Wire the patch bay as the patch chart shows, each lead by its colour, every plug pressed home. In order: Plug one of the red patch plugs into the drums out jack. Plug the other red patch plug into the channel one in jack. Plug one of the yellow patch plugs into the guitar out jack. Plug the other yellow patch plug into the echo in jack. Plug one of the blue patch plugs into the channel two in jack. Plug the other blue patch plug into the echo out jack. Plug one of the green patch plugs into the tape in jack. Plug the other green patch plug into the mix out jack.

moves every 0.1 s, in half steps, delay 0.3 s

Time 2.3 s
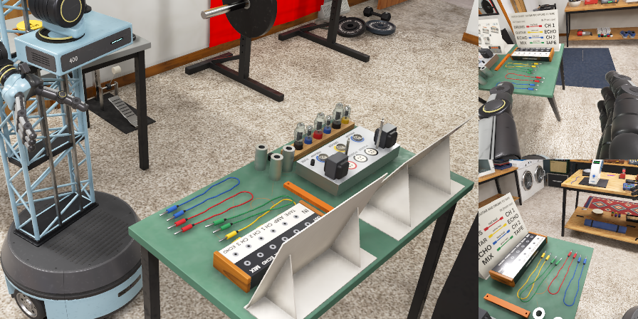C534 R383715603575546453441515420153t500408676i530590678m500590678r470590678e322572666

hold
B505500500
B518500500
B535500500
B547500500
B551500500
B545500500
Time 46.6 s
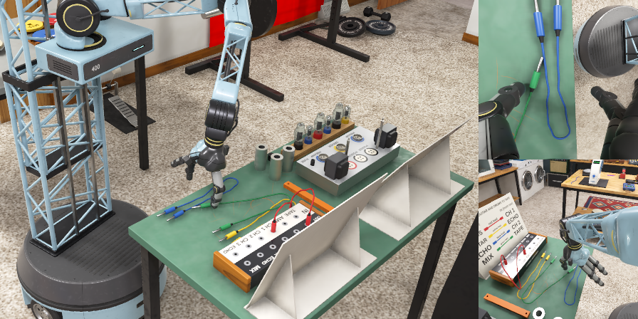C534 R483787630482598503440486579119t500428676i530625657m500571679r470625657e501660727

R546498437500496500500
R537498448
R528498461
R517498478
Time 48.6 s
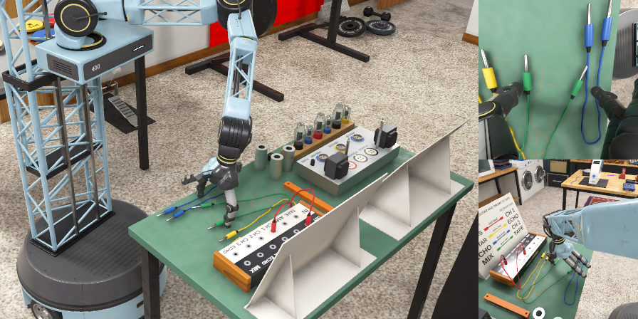C534 R492790613482598503440487579122t500426676i530625657m500571679r470625657e503667711

R486500539
R496490521t500503501
R504480498t500503500
R518476473502498501500t500501500
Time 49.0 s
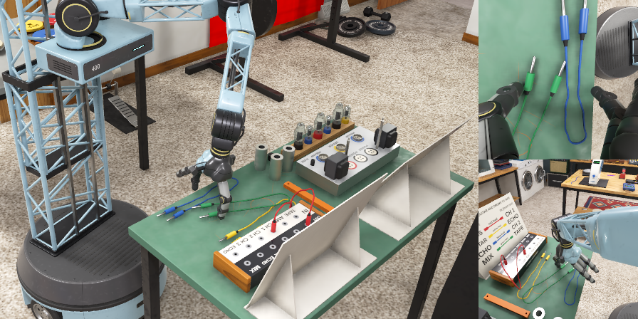C534 R488791623482598502440487579122t500426676i530625657m500571679r470625657e502665720

R527480456502496501500t500499500
R538486436500492500500e503512449
R541490427500490500500e503520442
R541494427500490500500e502520443
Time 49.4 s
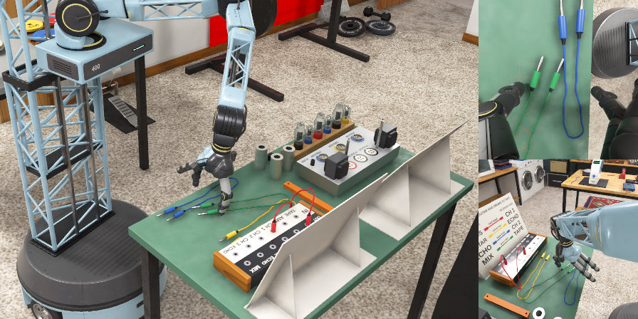C534 R489787621482598503439486578119t500429676i530625657m500571679r470625657e502663721

R540496433500492500500e500518445
R531498446499494497500e499514454
R523500458499496497500
R513500477
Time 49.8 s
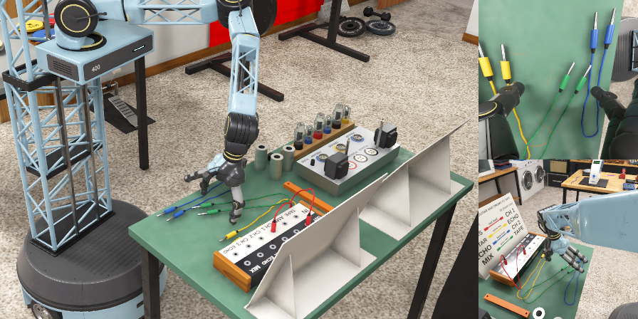C534 R497785609481598502435485575120t500427676i530625657m500571679r470625657e503666710

hold
hold
hold
R500508500
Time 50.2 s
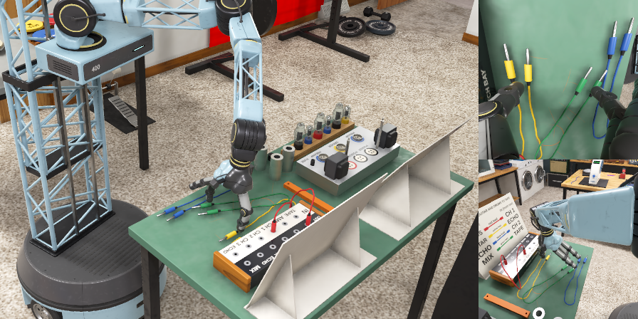C534 R502785600481598502433486573120t500427676i530625657m500571679r470625657e502668703

R500516500
R496522495500502500500
R491524492
R485520490
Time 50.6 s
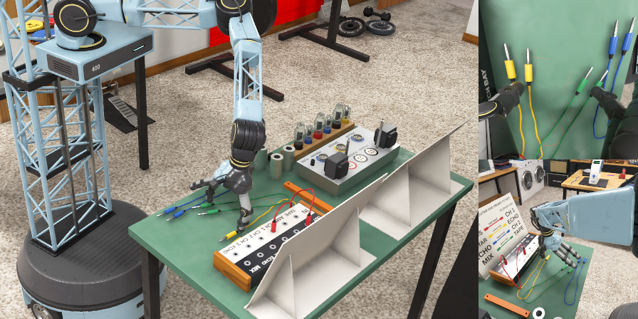C534 R502786600482598502433486573120t500427676i530625657m500571679r470625657e502668703

R483516493
R479508506
R476504522
R471502536t500502500
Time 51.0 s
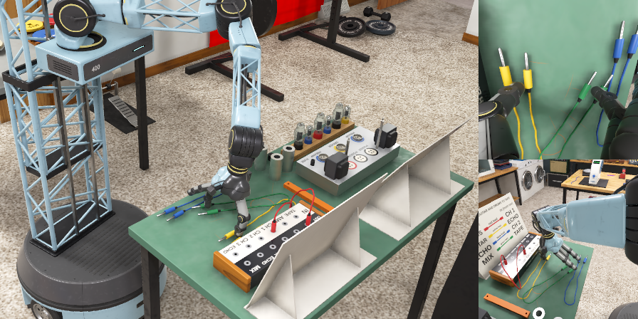C534 R500790599482598502434486573120t500427676i530625657m500571679r470625657e502671701

R467502546
R467502550t500503500
R468502551t500503500
R475502546t500503500e501496539
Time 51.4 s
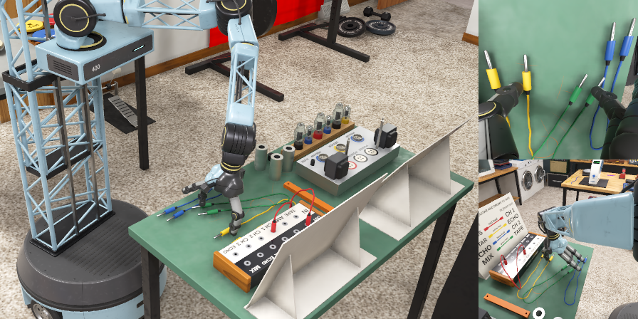C534 R496791602483598501433487573122t500425676i530625657m500571679r470625657e503669704

R483500537t500503500
R495490518
R504478501t500500501m500503500
R513468480502496501500t500494500m500506499
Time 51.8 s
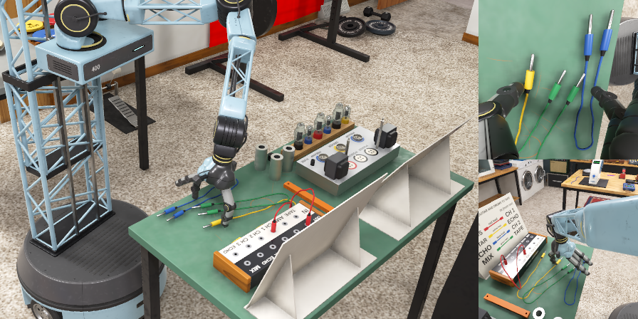C534 R490791612483598501433488573121t500427675i530625657m500571679r470625657e503666711

R522466471502494501500t500491500m500508499
R530466458502492501500
R536466449500492500500m500503500
R539468442500490500500
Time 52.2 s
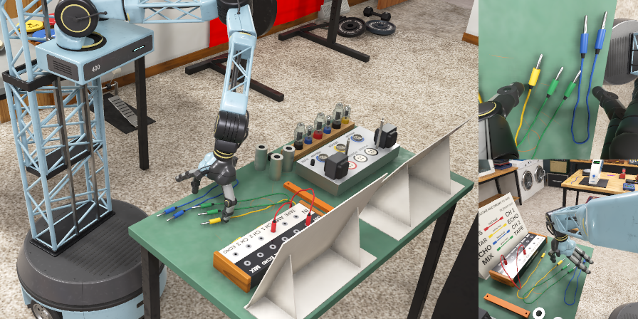C534 R491786612482598502432487572126t500425676i530625657m500574678r470625657e502664713

R540472443500490500500
R537476448500490500500
R529482457498492499500
R517490475
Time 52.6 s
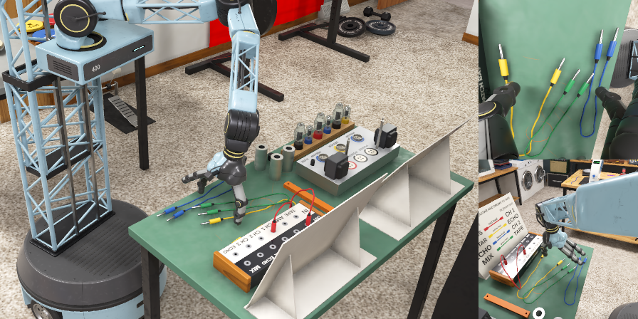C534 R498780602481598501428486568136t500419676i530625657m500579678r470625657e502663706

hold
R500500500500500500500
hold
hold
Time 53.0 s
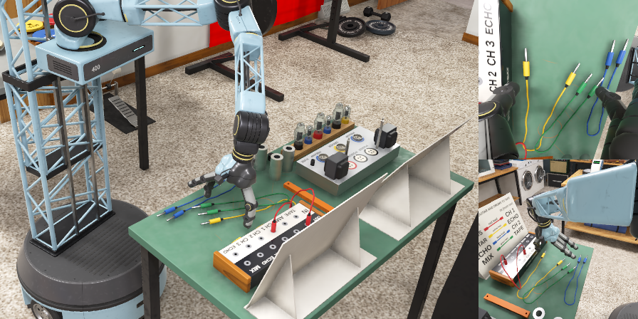C534 R503777595481598500425486565136t500419676i530625657m500579678r470625657e502663700

R499524497e502522497
R499548494500502500500
R499558494
R501546496
R496532495
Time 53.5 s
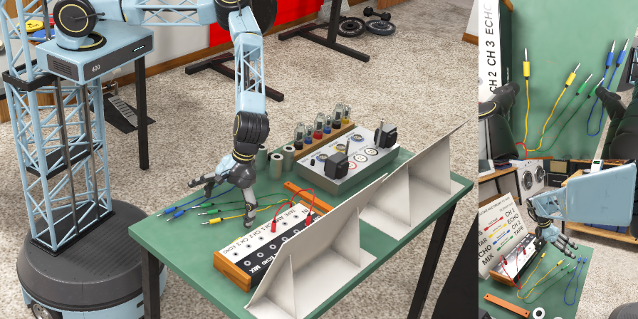C534 R503777594482598500425486565136t500419676i530625657m500579678r470625657e502664699

R491526492t500505500m500498500
R489522488t500508500m500494500
R487516487t500511500m500491500
Rt500499500m500489500
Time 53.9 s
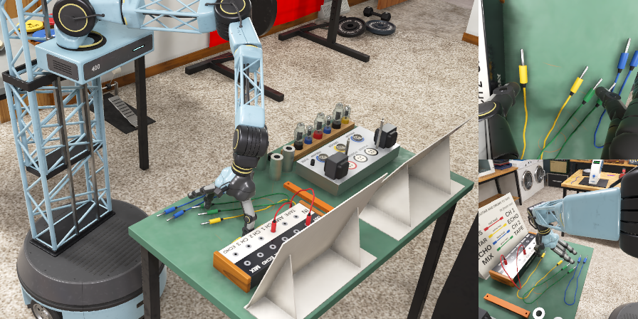C534 R503787594481598500426485565136t500419676i530625657m500578678r470625657e502671697

R495504497m500489500
R497504501m500489500
Rm500489500
R500504500m500488500
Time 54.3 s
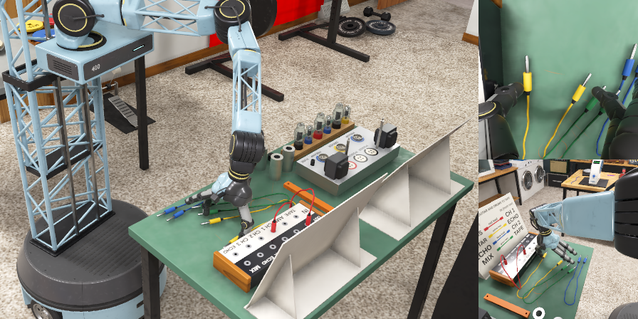C534 R501790591482598500426486565123t500426675i530625657m500572678r470625657e502672694

Rt500498500m500488500
R502504501t500507500m500495500
Rt500520501i500495504m500482499r500497502
Rt500533500i500493506m500466493r500494505
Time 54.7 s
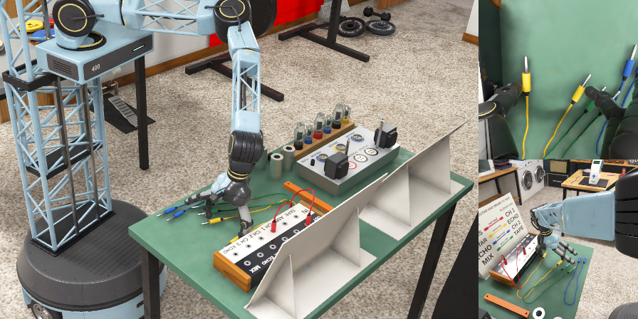C534 R501790591482598499426487565110t500423676i530625657m500557678r470625657e502672695

R499504502t500541498i500493506m500454487r500492507
Rt500535496i500492506m500464488r500492506
R497504501t500525496i500492506m500481494r500492506
Rt500494495i500508494m500525492r500508493
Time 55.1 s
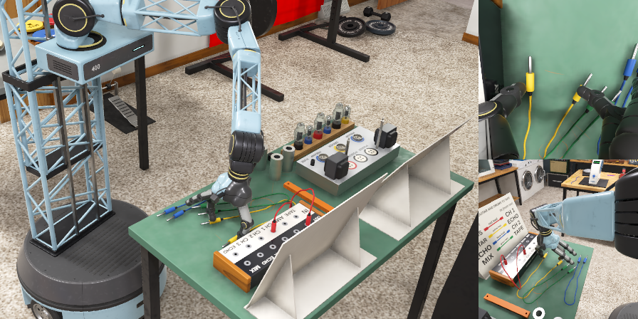C534 R501791591482598499426487566079t500435676i530621660m500538677r470621660e502672695

R499500502t500492492m500533499r500511491
Rt500489495m500534505
R502500501t500491503m500522513
Rt500491507m500510511
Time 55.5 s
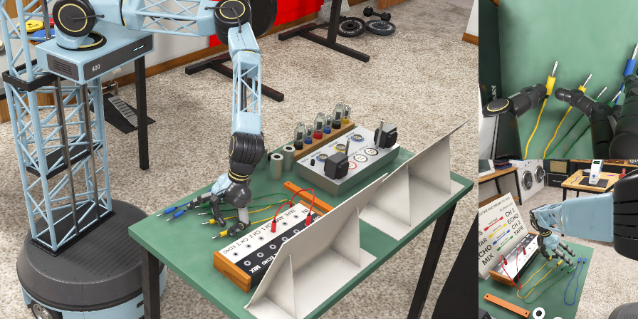C534 R501791591482598500426486566013t500468673i530614666m500504666r470613666e502673694

R500500500m500507508
hold
hold
hold
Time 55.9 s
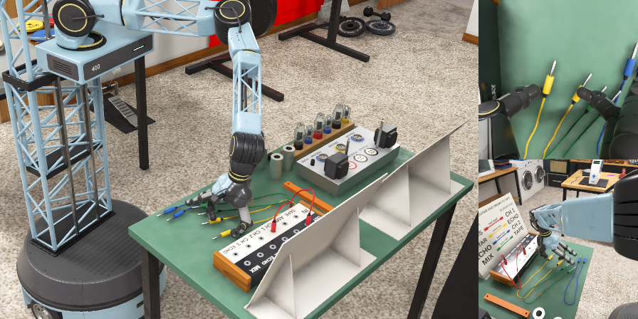C534 R501791592481598500426486565066t500455671i530623659m500544674r470624657e502673695

Rm500501500
hold
Rt500498500
hold
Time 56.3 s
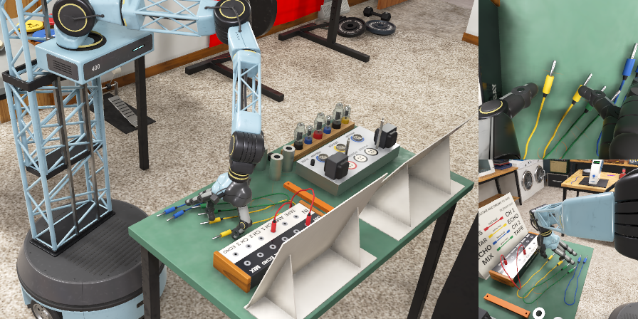C534 R501791592482598500426486565072t500452676i530623659m500547678r470625657e502672695

Rm500501501
R500504500
Rt500497501
R502506501
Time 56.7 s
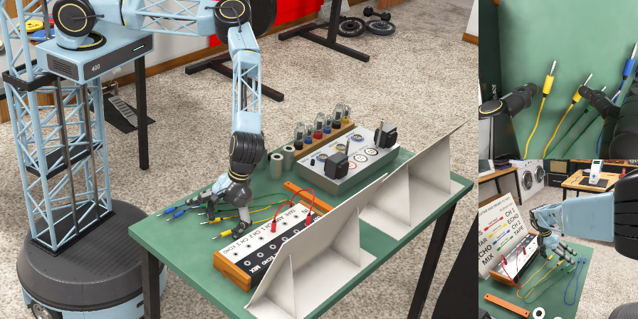C534 R501791592481598500426486565072t500452675i530623659m500547678r470625657e502673695

hold
R501508503t500501500m500499500
R499510502t500505499i500500499m500491499r500498502
R499514502t500513498i500497502m500480497r500494505
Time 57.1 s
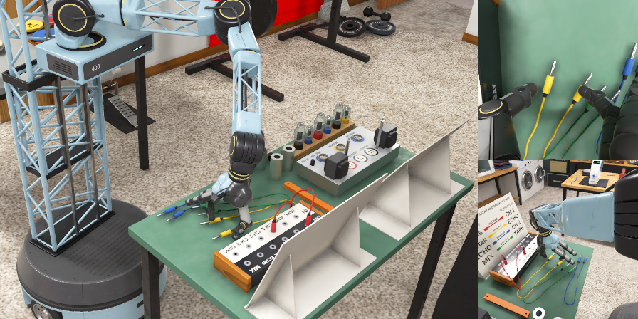C534 R501791592481598500426486565073t500451676i530623659m500547678r470625657e502673694

R498516503t500523495i500495504m500466492r500493506
R497520505500502500500t500523494i500494505m500470491r500493506
R495520504t500523492i500495504m500473489r500492506
R496518502500500500500t500510495i500494504m500493494r500492506
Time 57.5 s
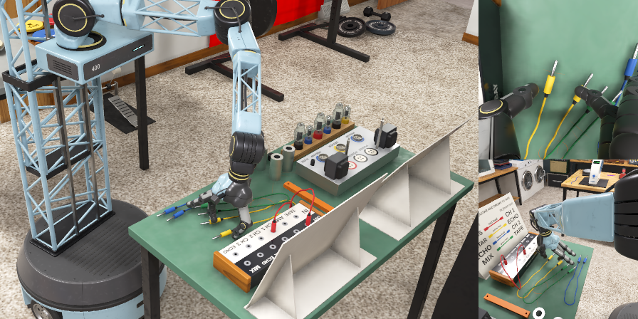C534 R502791591482598499426487566057t500455675i530618663m500535677r470621660e502673695

R496518502498500499500t500492494i500508494m500515491r500508493
R496516502498500496500t500490488m500523494r500511491
R495518504498500496500t500483490m500521494r500511491
R499514502495500497500t500483502i500508493m500502499
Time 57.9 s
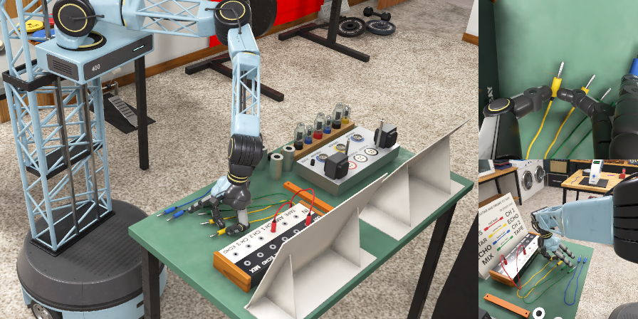C534 R501794592483599499426488566007t500478667i530610669m500508666r470613667e502674695

R502508501495500497500t500492501m500495500
R502502501495500497500t500499501m500495500
R500506500498500496500t500505500m500496500
Rt500509500
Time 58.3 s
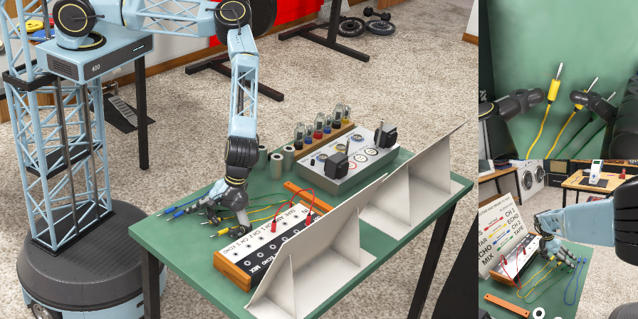C534 R501797592486599496426492567039t500465658i530620661m500527660r470625657e502674696

Rt500509500
R502504501
Rt500505500
hold
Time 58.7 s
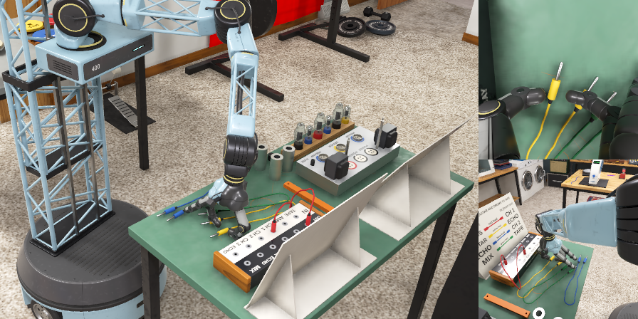C534 R501797592487599495426494567030t500469658i530623658m500522660r470626655e502673697

Rt500503500
Rt500501498i500501499m500496498r500497502
Rt500504497i500497502m500491496r500494505
Rt500501500i500502498m500501500r500499501
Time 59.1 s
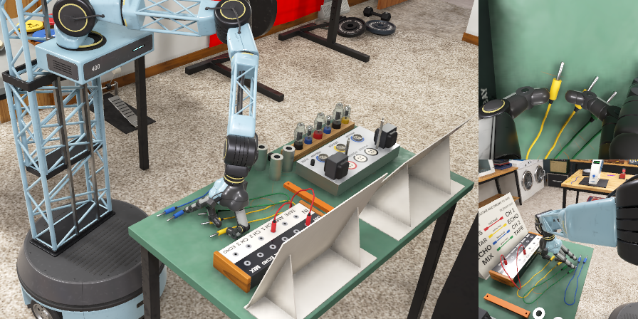C534 R501797592487599495426494566024t500474658i530623658m500521660r470626655e502673697

R502504501i500504496r500499501
Ri500505496m500507503
Ri500505496m500505503
Rr500497503
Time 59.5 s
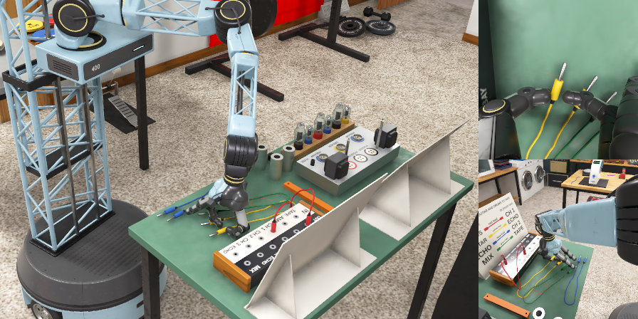C534 R501797592487599495425493566018t500477657i530620662m500517658r470626655e502673697

hold
hold
Rr500496503
hold
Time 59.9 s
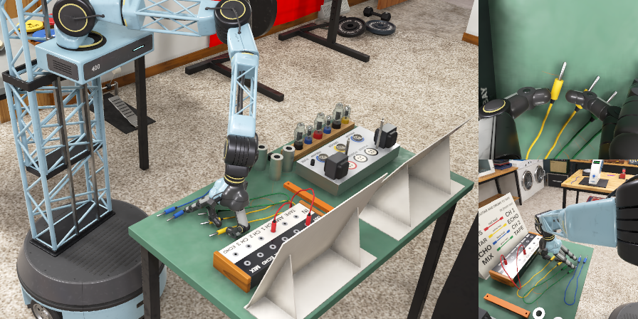C534 R501797592487599495425493566023t500476658i530624658m500522660r470626655e502673697

hold
hold
Rr500496504
Rm500500501r500497503
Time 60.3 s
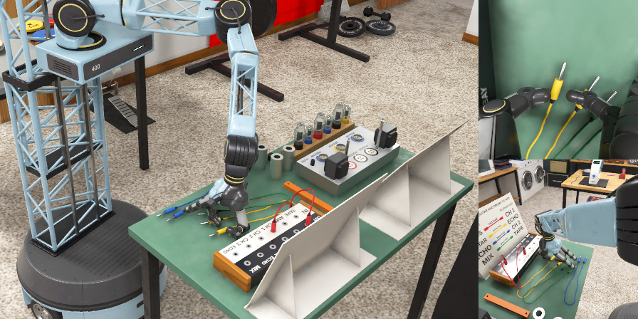C534 R501797592487599495425493566024t500476658i530623658m500523661r470625656e502673697

Rm500499500r500496504
hold
hold
hold
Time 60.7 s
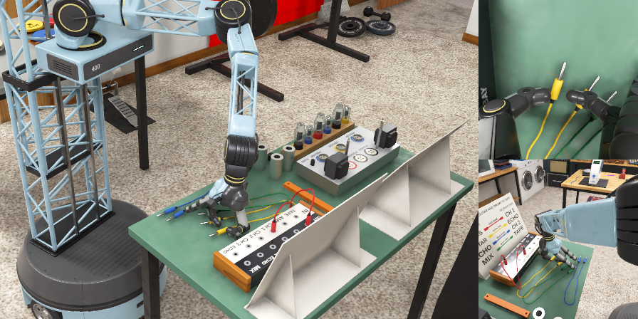C534 R501797592487599496426493566024t500476658i530623658m500523661r470625656e502673697

R503504499504514498500
R506504499510528499500m500499499
R509504497514536500500
R508504498516532498500t500501500m500497499r500499500
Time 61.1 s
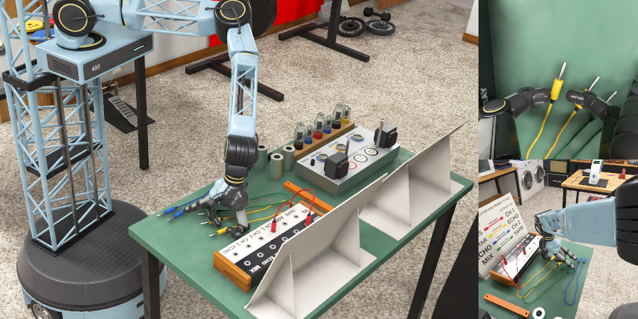C534 R501797592487599496426493567023t500476658i530623658m500522661r470625657e502673696

R506508499511522498500t500504501m500495500r500502498
R501514498r500503497
R499514502t500503501m500495500
Rm500495500
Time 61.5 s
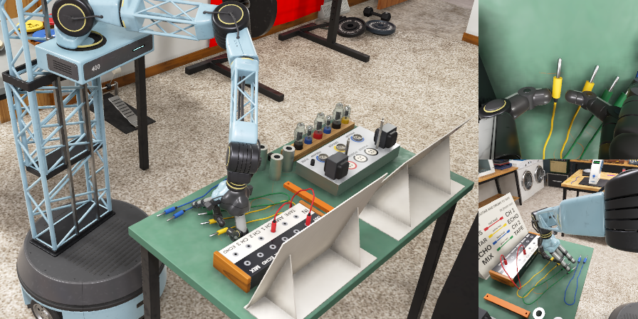C534 R503797592487599508442486580020t500477657i530623658m500521660r470621660e501674689

Rt500502502m500495500
R497512505t500502502m500495500
Rt500497502m500499500
Rt500503499i500499500m500490494r500497503
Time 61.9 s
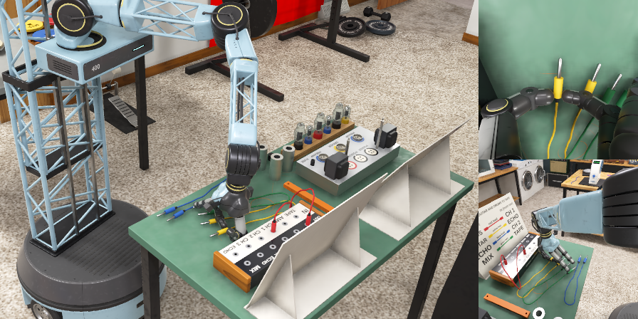C534 R503798592489599509444486582011t500481656i530623658m500515660r470624657e500674686

Rt500509495i500496503m500480487r500494505
Rt500515493i500493506m500474482r500493506
Ri500493505r500492506
Rt500516493i500494504m500475484r500492506
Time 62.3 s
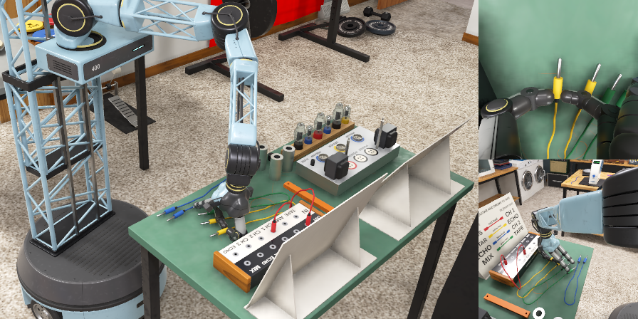C534 R503798592489599509444486582008t500482655i530621660m500512659r470623658e500674687

Ri500495504r500492506
R498506503i500492505r500492505
R499498502i500492505r500492505
R500490500i500495503r500492505
